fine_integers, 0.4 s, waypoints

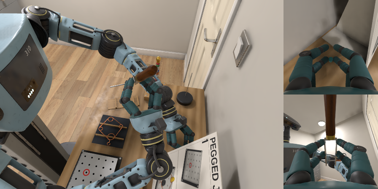R 448 -67 363, -26 75 61, 91 40 -10, 24, tips 18 -20 130, 19 20 130, -19 20 130, -19 -20 130. L 628 -108 48, 41 -70 -59, -87 -50 -1, 10, tips 18 14 131, 19 -12 130, -19 -14 130, -19 14 130. Base. Camera 457 -400 699, 1 65 -76, 100 0 1
44848,-6703,36276,-6060,-7425,-10308,2441,1815,-2037,13023,1857,2024,13046,-1857,2016,13046,-1857,-2040,13037,62830,-10823,4842,21250,-12345,10864,974,1850,1388,13084,1857,-1205,13009,-1857,-1357,13044,-1857,1368,13049,0,0,0

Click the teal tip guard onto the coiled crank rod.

44808,-6653,36301,-6079,-7424,-10298,1031,1811,576,11824,1957,-2065,10548,-1757,-2086,10448,-1757,2157,10240,62672,-10684,5437,21244,-12358,10815,937,1850,1351,13080,1857,-1216,13005,-1857,-1243,12999,-1857,1248,13001,18,-12,0
